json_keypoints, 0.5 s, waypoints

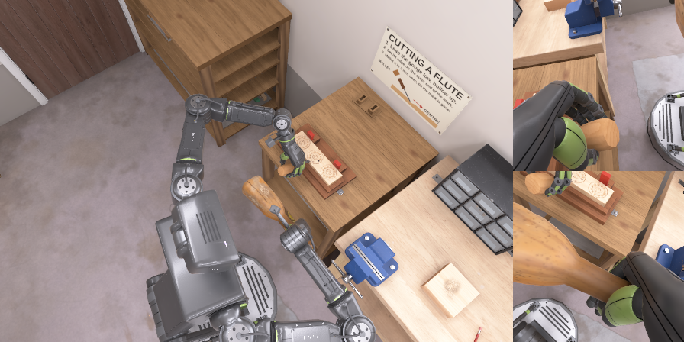R 306 28 1024, -36 12 -93, 91 28 -31, 0, tips 13 51 118, 20 40 121, 5 35 117, -11 44 118, -27 48 108. L 407 266 975, -36 -9 -93, -53 84 12, 27, tips -9 -21 120, 22 -61 124, 5 -67 125, -12 -72 122, -27 -66 109. Base. Camera 107 -254 2278, 14 39 -91, 93 -37 -2
{"right": {"points": [348.8, 14.0, 1135.3, 296.7, 25.5, 1027.3, 314.8, 31.2, 1021.0], "thumb": [12.7, 51.0, 118.1], "index": [20.2, 39.8, 120.9], "middle": [5.3, 35.1, 117.4], "ring": [-10.8, 43.9, 118.2], "little": [-26.9, 47.5, 108.2]}, "left": {"points": [449.6, 276.5, 1086.9, 394.1, 285.7, 978.3, 419.2, 245.9, 972.4], "thumb": [-8.6, -21.4, 120.3], "index": [22.0, -60.8, 124.2], "middle": [4.7, -67.0, 125.5], "ring": [-12.0, -71.6, 122.3], "little": [-27.0, -65.7, 109.1]}, "base": [0.0, 0.0, 0.000]}

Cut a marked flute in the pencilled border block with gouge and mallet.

{"right": {"points": [375.7, 27.3, 1117.7, 328.4, 45.4, 1008.5, 347.3, 47.4, 1002.4], "thumb": [19.8, 79.2, 101.1], "index": [17.2, 18.1, 106.1], "middle": [4.7, 34.7, 117.8], "ring": [-11.3, 43.5, 118.5], "little": [-26.4, 47.8, 108.3]}, "left": {"points": [451.2, 278.3, 1085.6, 399.6, 280.2, 976.3, 415.9, 254.5, 972.4], "thumb": [4.3, -56.0, 110.7], "index": [20.6, -46.8, 118.3], "middle": [4.2, -56.8, 122.0], "ring": [-12.4, -64.7, 120.8], "little": [-26.9, -62.1, 108.5]}}
